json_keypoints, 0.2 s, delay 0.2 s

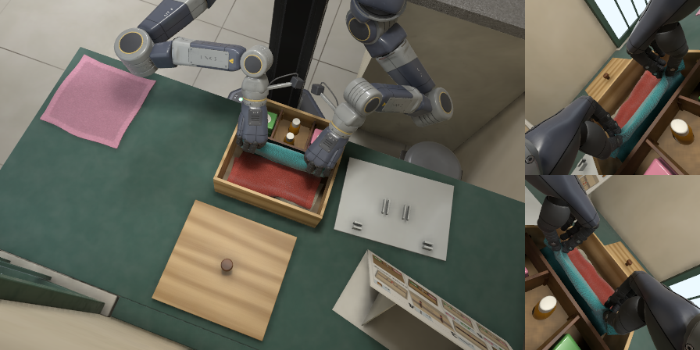R 429 34 112, 5 -1 -100, 94 33 5, 2, tips 15 30 124, 20 47 125, 2 47 126, -13 47 122, -28 49 110. L 432 190 113, 6 0 -100, -93 35 -6, 0, tips 16 -31 124, 21 -46 124, 6 -47 125, -13 -47 121, -28 -49 109. Base. Camera 896 139 1130, -36 -6 -93, -32 94 7
{"right": {"points": [422.7, 35.0, 232.1, 419.0, 30.7, 111.7, 439.5, 37.9, 112.8], "thumb": [14.9, 30.4, 124.0], "index": [20.5, 47.3, 124.5], "middle": [2.3, 47.0, 125.5], "ring": [-12.6, 47.3, 122.0], "little": [-27.6, 49.0, 109.7]}, "left": {"points": [424.3, 189.6, 232.6, 422.2, 193.1, 112.2, 441.1, 186.0, 113.4], "thumb": [15.7, -30.9, 123.8], "index": [21.4, -45.6, 124.1], "middle": [5.5, -46.6, 124.9], "ring": [-12.7, -47.3, 121.2], "little": [-27.6, -48.8, 108.9]}, "base": [0.0, 0.0, 0.000]}

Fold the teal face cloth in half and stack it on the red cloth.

{"right": {"points": [438.2, 33.9, 213.9, 442.8, 30.2, 93.6, 461.5, 36.9, 95.8], "thumb": [17.8, 57.1, 114.6], "index": [19.3, 33.4, 118.6], "middle": [4.5, 40.5, 121.6], "little": [-27.5, 49.8, 109.6]}, "left": {"points": [440.7, 189.3, 213.8, 445.6, 192.8, 93.5, 464.2, 185.8, 95.7], "thumb": [17.8, -55.0, 114.8], "index": [19.4, -33.4, 117.5], "middle": [5.1, -39.9, 121.0], "little": [-27.7, -48.7, 108.9]}, "base": [-0.1, 0.0, 0.000]}
